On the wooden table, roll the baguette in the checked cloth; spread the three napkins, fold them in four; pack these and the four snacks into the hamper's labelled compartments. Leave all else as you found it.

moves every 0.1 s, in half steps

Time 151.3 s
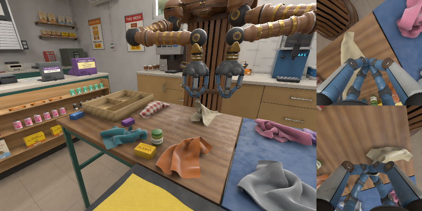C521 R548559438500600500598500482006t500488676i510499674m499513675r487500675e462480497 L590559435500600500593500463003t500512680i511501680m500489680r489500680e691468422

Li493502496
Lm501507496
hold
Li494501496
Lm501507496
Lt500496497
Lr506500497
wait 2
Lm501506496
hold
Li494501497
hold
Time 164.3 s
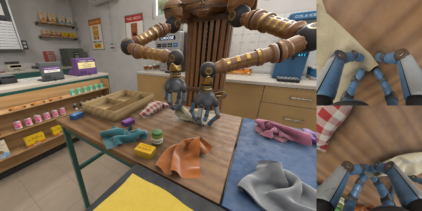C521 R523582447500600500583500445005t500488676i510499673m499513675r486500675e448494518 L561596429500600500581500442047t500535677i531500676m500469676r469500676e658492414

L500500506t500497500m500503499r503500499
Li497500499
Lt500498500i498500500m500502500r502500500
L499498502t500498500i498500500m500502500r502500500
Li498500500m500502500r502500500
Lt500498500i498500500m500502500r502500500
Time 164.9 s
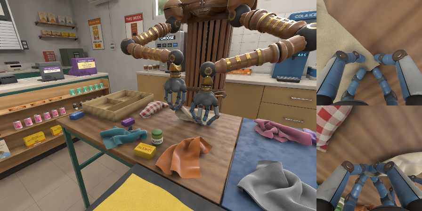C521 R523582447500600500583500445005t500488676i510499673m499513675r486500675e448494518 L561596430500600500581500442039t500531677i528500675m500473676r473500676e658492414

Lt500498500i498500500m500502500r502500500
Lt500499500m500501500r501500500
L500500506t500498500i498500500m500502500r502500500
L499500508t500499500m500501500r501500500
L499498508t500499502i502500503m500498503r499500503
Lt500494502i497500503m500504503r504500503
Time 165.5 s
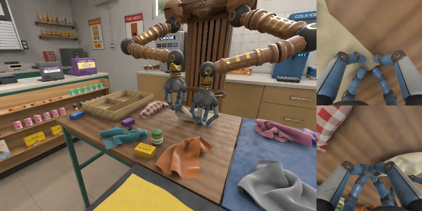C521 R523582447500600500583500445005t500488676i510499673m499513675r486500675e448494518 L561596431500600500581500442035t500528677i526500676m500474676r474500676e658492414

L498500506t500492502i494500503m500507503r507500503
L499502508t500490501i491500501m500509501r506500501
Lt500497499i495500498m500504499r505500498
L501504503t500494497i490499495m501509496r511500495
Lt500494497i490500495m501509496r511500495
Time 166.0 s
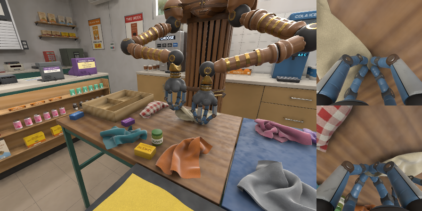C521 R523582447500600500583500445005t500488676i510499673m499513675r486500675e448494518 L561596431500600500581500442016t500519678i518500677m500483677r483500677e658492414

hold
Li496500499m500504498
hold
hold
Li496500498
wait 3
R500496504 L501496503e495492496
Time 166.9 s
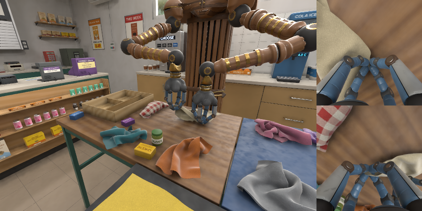C521 R523582447500600500583500445005t500488676i510499673m499513675r486500675e448494518 L561596431500600500581500442008t500515677i514500676m500487676r487501676e658492414

R500490506 L499488502
R500482511 L499478502
R499476513 L499468502
R499470513 L499458502
R498466514 L499454502
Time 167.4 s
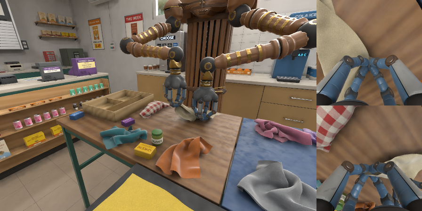C521 R523577449500600500583500445005t500488676i510499673m499513675r486500675e446492519 L561589431500600500581500442008t500514677i514500676m501487676r488501676e659488413

R497464514 L499454504
R495464513 L499454504500498500500
R495464513 L499452504
R497466514e491480501 L498452506500498500500
R497466514e491480501 L499454508
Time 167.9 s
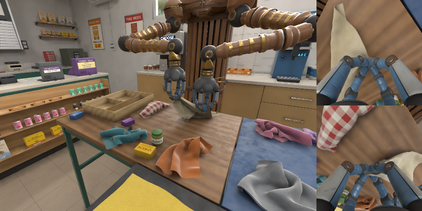C521 R522567452500600500583500445005t500488676i510499673m499513675r486500675e443487520 L560576432500600500582500443008t500514677i514500676m501487676r488501676e660482411

R495464513e490482503 L497454507500498500500
R497464514e490482504 L497454507
R497464514 L496454509501498498500
R497464514 L496454509
R497466514 L496454509e490474492
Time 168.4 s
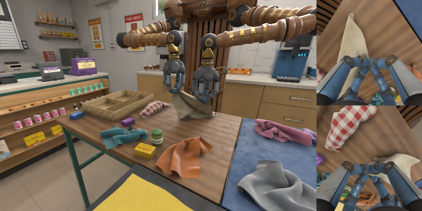C521 R521557455500600500583500445005t500488676i510499673m499513675r486500675e441482522 L560564433500600500583500444008t500514677i514499676m501487676r488501676e660476409

R497464514 L496454509e495472491
R498464514 L495454507e492474493
R498466514 L496454509
R497464514 L496454509
R496464516 L496456509
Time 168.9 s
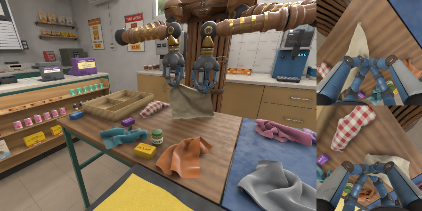C521 R520547459500600500583500445005t500488676i510499673m499513675r486500675e438478523 L559551435500600500583500444008t500514677i514499676m501487676r488501676e659469408

R498466516 L496456511
R498466514 L493454512
R497466514 L493454512
R497468514 L494460510
R497474512e495482502 L496466509
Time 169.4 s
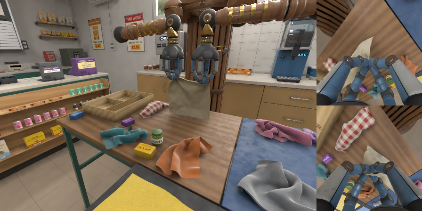C521 R520538462500600500583500445005t500488676i510499673m499513675r486500675e436474524 L557539437500600500583500444008t500514677i514499676m501487676r488501676e657463407

R499482508 L497476507500500500500
R500488506 L498484506
R500494504
hold
hold
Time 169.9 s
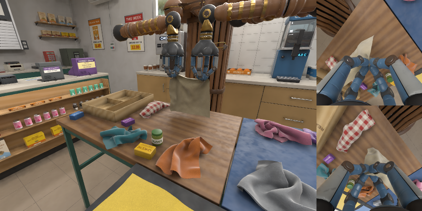C521 R519536463500600500583500445005t500488676i510499673m499513675r486500675e436471524 L557536438500600500583500444008t500514677i514499676m501487676r488501676e656461406

hold
hold
hold
hold
hold
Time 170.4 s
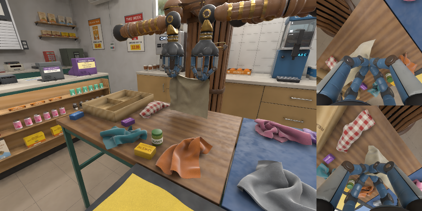C521 R519536463500600500583500445005t500488676i510499673m499513675r486500675e436471524 L557536438500600500583500444008t500514677i514499676m501487676r488501676e656461406

hold
hold
hold
R496496500 L496496499
R491494494 L492494493
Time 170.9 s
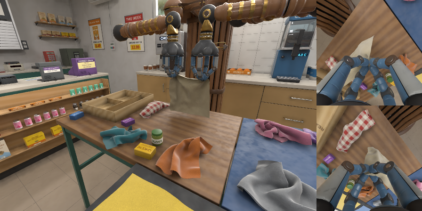C521 R519536463500600500583500445005t500488676i510499673m499513675r486500675e436471524 L557536438500600500583500444008t500514677i514499676m501487676r488501676e656461406

R484492487 L486492486e486492497
R476490480 L478488478e483490495
R469488475 L473486470e481488494
R467488469 L470488467
R468490468 L471490465
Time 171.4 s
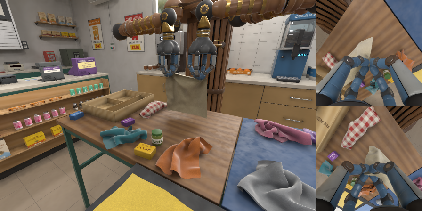C521 R512533456500600500583500445005t500488676i510499673m499513675r486500675e435469525 L551533430500600501583500444008t500514677i514499676m501487676r488501676e651458405

R468490466 L472492463
R471494465 L474494464
R472496463e503492493 L474496462
R470498458e504490491 L470498456
R467500454e507496488 L467500452
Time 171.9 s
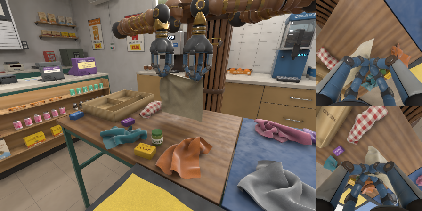C521 R504532445500600501583500445005t500488676i510499673m499513675r486500675e436467524 L543532419500600501583500444008t500514677i514499676m501487676r488501676e646458404

R469502455e507498488 L469502455
R474504462e507498488 L474504464
R485508479 L486508481
R497514497 L499514497
R509528514 L509528514
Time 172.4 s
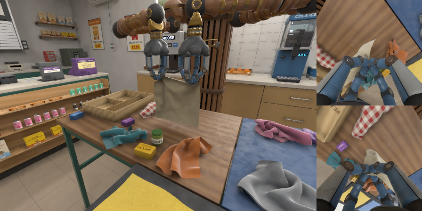C521 R498534436500600501583500445005t500488676i510499673m499513675r486500675e437467521 L537534410500600501583500444008t500514677i514499676m501487676r488501676e641459404

R515540528 L515540528e506518502
R518542531495500502500 L518542531497500503500e509520504
R520538532492500503500 L518536531494500504500
R520534532494500504500 L519534533494500504500
R519532533494500504500 L521530532492500503500
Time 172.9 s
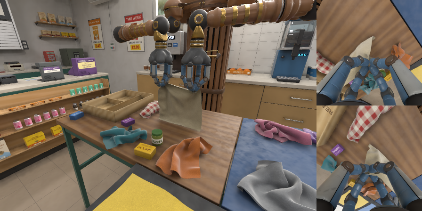C521 R503545444498600497583500445005t500488676i510499673m499513675r486500675e436474525 L542545418498600497583500444008t500514677i514499676m501487676r488501676e646465405

R521532534492500503500 L521530532491500505500
R521530534492500503500 L521530534493500506500
R519530533494500504500e499514508 L521532534494500504500
R521532534494500504500 L521532534494500504500
R521532532494500504500 L519532533494500504500
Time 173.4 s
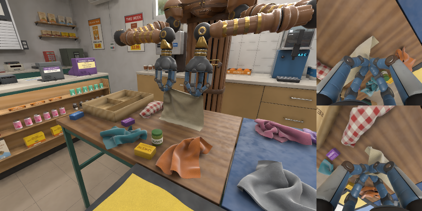C521 R508554452494599490583500445005t500488676i510499673m499513675r486500675e435479529 L547554426493599490583500444008t500514677i514499676m501487676r488501676e652471407

R520532532494500504500 L521532534494500504500e510516506
R519532533494500504500 L521532534492500503500e509518506
R521532534494500504500 L520532532492500503500e508524507
R521532534494500504500 L520532532494498504500
R520532532494500504500 L521532532494500504500
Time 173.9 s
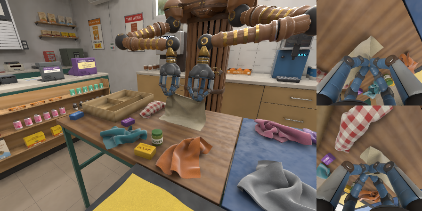C521 R513563460490598485583500445005t500488676i510499673m499513675r486500675e436486531 L552563433490598484583500444008t500514677i514499676m501487676r488501676e656477409

R519534533494500504500 L521532534495500502500
R519532533494500504500 L519532533495500502500
R519532533494500504500 L519532533494500504500
R521532534494500504500 L521532532494500504500
R521532534494500504500 L521532532494500504500
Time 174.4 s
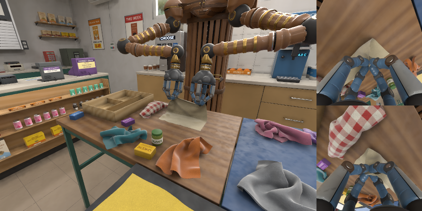C521 R519573469486597479583500445005t500488676i510499673m499513675r486500675e438493532 L558573443486597479583500445008t500514677i514499676m501487676r488501676e660486412

R521530534492500503500e508518501 L521532532492500503500
R521532534492500503500e511520500 L521530534491500505500
R521532534493500506500 L521530534491500505500
R521530534493500506500 L521530534492500503500
R521530534492500503500 L520530536494500504500
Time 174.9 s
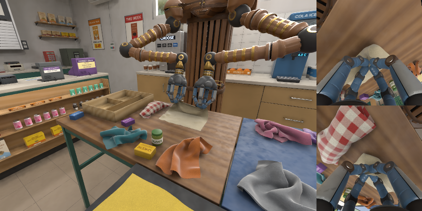C521 R525581476482594473583500445005t500488676i510499673m499513675r486500675e442500532 L563581450481594472583500444008t500514677i513499676m501487676r488501676e663494416

R520530536492500503500 L523530535494500504500
R522528537493500506500 L522528537492500503500
R524526538493500506500 L521526539492500503500
R524524538494500504500 L522524537494500504500
R521520534495500502500 L521520534494500504500
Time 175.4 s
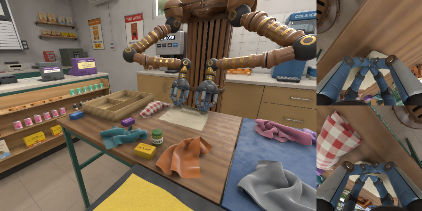C521 R531590487477591466583500445005t500488676i510499673m499513675r486500675e447509532 L570590460477591466583500444008t500514677i513499676m501487676r488501676e665503421

R519516529495500502500 L520516530495500502500
R513512522497500503500 L514512523497498501500
R507506516 L507506514
R503502508 L502502505
hold
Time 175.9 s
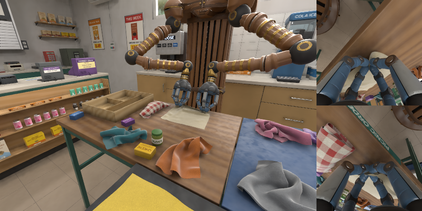C521 R534593491476590464583500445005t500488676i510499673m499513675r486500675e450513532 L573593465476590464583500445008t500514677i513499676m501487676r488501676e665506423

hold
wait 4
R499500502501500498500
R499498502 L501498503501500498500
R499498502503500499500m501487492r514500492 L501496503503500499500
R500498504503500499500i490501494r513500492 L499496502503500499500
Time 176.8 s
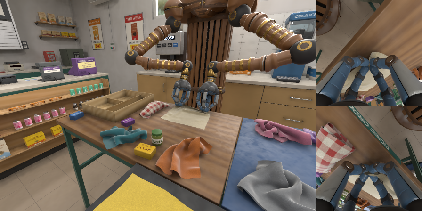C521 R534593491477591465583500445005t500488676i510499673m499513675r486500675e450512532 L573593465477591465583500445008t500514677i513499676m501487676r488501676e666506423

R500496504503500499500m501488493r513500493
Rt500505497i495501497m501492496r508500496 L501496503501500498500t500501500i499501500m499501500r501499500
R499496502501500498500t500496501i504501502m501502501r499500501 L501496503503500499500t500504502i504501502m499495502r495499502
R499496504503500499500t500490503i512501505m501509504r492500504 L501496503503500499500t500508502i509500503m499491503r490499503
R499494504503500499500i512501505r492500504 L504494501t500506502i507500503r491499503
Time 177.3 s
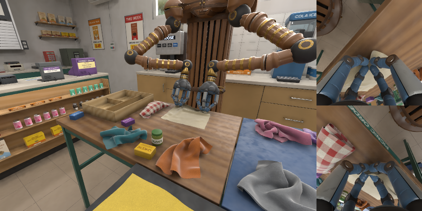C521 R534592492478592467583500445013t500483677i514499675m500516676r484500676e449512532 L574592465478592467583500445016t500519678i517500678m500483678r484501677e666505423

R500494504503500499500t500490502i513501504m500511503r489500503 L503494503503500499500t500507500i509500501m500491501r491499501
R500494504503500497500t500497501i505500502m500504501r495500501 L501494503503500497500t500502500i503500500m500497500r497500500
R500494504503500497500t500495500i506500500m500506500r494500500 L501492503503502497500t500506500i507500500m500494500r494500500
R499492504506500496500t500498500i502500500m500502500r498500500 L503492503506500496500t500503500i503500500m500497500r497500500
R498486506512500492500t500495500i505500500m500506500r495500500 L506488500512500492500t500505500i506500500m500494500r494500500
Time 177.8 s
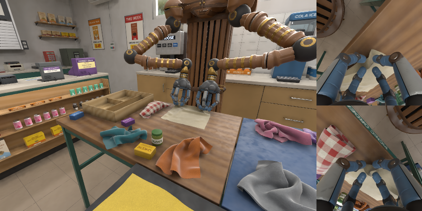C521 R534591492480593470583500445033t500473679i526500679m500526679r474500679e448511533 L575591465480593470583500445033t500527679i526500679m500474678r474500678e666503422

R496482509518500488500t500498500i502500500m500502500r498500500e475476514 L509482499519500486500t500502500i503500500m500497500r497500500
R494476509521500485500t500496500i505500500m500505500r495500500 L512474498523500486500t500504500i505500500m500495500r495500500
R494472509521500485500t500498500i502500500m500502500r498500500 L512472498522500487500
R496472505518500488500t500495500i505500500m500506500r494500500 L510472496517500490500t500505500i505500500m500495500r495500500
R496474499514500493500t500498500i502500500m500502500r498500500 L507472492513500490500i503500500
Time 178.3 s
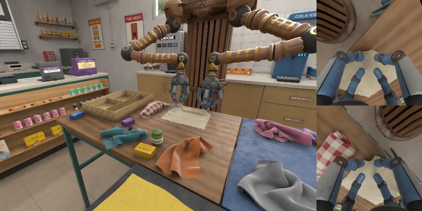C521 R534584494492599487583500445043t500469679i531500679m500531679r469500679e442505538 L578584465491599488583500445044t500532678i532500679m500468678r468500678e668493418

R496474490511500494500t500494500i506500500m500506500r494500500 L502472484511500494500t500505500i505500500m500495500r495500500
R491472484509500495500t500498500i502500500m500502500r498500500 L498474478509500495500i503500500
R487472478509500495500t500494500i506500500m500506500r493500500 L496474473509500495500t500505500i506500500m500495500r494500500
R485472472507500494500t500498500i502500500m500502500r497500500 L493472469509500495500t500503500i504500500r496500500
R484474470507500494500t500495500i506500500m500506500r494500500 L489472468507500494500t500504500i505500500m500495500r495500500
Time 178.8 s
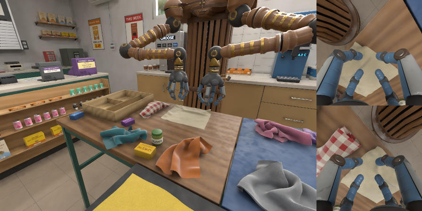C521 R531577489498600496583500445056t500462679i537500679m500537679r462500679e439500537 L577577458497600497583501445057t500539678i538500679m500462678r461500678e670484415

R488476471506500496500t500498500i503500500m500503500r498500500 L489476470506500496500t500503500
R491482479503500497500t500496500i504500500m500504500r496500500 L492482477503500497500t500503500i503500500
R494490489 L496490488
R497496497500500500500i502500500 L497494497500500500500
hold
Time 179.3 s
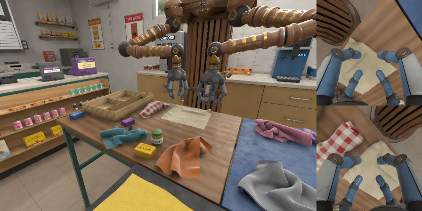C521 R529573484500600500583500445064t500458679i542500679m500542679r458500679e439498536 L575573453500600500583500445064t500542679i542500679m500458678r458500678e669479413

hold
L501500503
hold
hold
R494498493 L497498492
R488498482t500499500i501500500m500501500r499500500 L492500482t500501500i501500500m500498500r498500500
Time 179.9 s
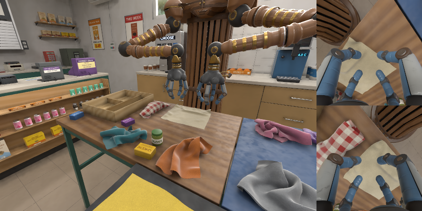C521 R528573482500600500583500445065t500457679i542500679m500542679r458500679e439497536 L575573451500600500583500445064t500542679i542500679m500458678r458500678e669479413

R477500467 L484502465
R467502452t500498500i502500500m500502500r498500500 L477504450500498500500t500502500i502500500m500498500r498500500e486488492
R458506442m500502500e496482490 L473506439e483486493
R456508437t500498500i502500500m500503500r498500500 L470508436500498500500t500502500i502500500m500498500r498500500e480494492
R459510441500498500500m500502500 L473512439500496500500e483500493
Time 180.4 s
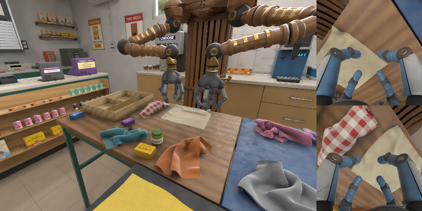C521 R518575467500600500584500445070t500455679i544500679m500545679r455500679e438494533 L568575436500600501584500446070t500545679i545500679m500456678r456500678e665476411

R463512446t500498500i502500500m500502500r498500500 L476514443t500502500i502500500m500498500r498500500
R467514452 L478516448497498501500
R470516458t500498500i502500500m500502500r498500500 L479518457497498501500t500502500i502500500m500498500r498500500
R473518465 L480520464499496502500
R477520471 L481520467
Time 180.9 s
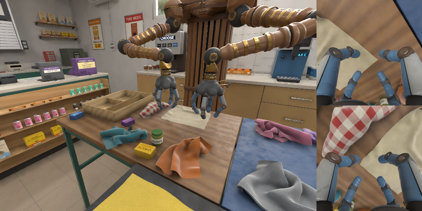C521 R509580455500600501584500446075t500453679i547500679m500547679r453500679e439493531 L562581422500600501586501449075t500547679i547500679m500453679r453500678e661479410

R482524475 L485522472
R484528481497498501500 L487528480
R486536486e505508498 L487536484
R487542488e508512497 L488540487498498499500
R490540492e510516497 L491536490
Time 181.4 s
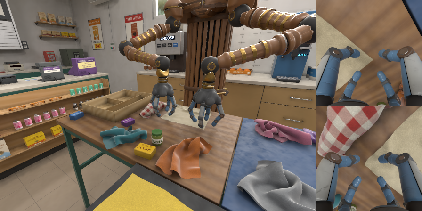C521 R505590449500600500584500446075t500452679i547500679m500547679r453500679e441496529 L558590416500600501586500449075t500547679i547500679m500453679r453500678e656484411

R494534498 L495530496
R497526501 L498522499
R499516502 L499514502e491508501
R499510502 L501508503e494502500
R499508502 L501506503e494502500
